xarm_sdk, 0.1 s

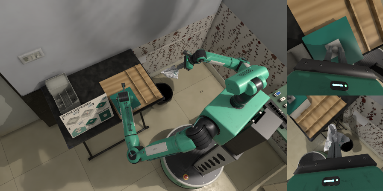R 532 -180 904, 42 40 -82, 68 -73 -1, 2. L 627 277 825, 25 -27 -93, -75 -67 0, 20. Base. Camera 67 758 2383, 28 -35 -89, -68 -73 6
right.set_servo_cartesian([531.9, -180.3, 904.0, -179.2, -35.3, 42.3])
right.set_gripper_position(12)
left.set_servo_cartesian([626.7, 277.2, 824.8, -179.8, -21.6, -48.4])
left.set_gripper_position(153)
base.move(0.0, 0.0, 0.0)

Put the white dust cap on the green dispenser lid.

right.set_servo_cartesian([531.7, -180.3, 904.2, -179.2, -35.3, 42.3])
right.set_gripper_position(21)
left.set_servo_cartesian([626.0, 277.1, 820.1, -179.9, -21.6, -48.3])
left.set_gripper_position(3)
base.move(-0.1, -0.1, 0.0)
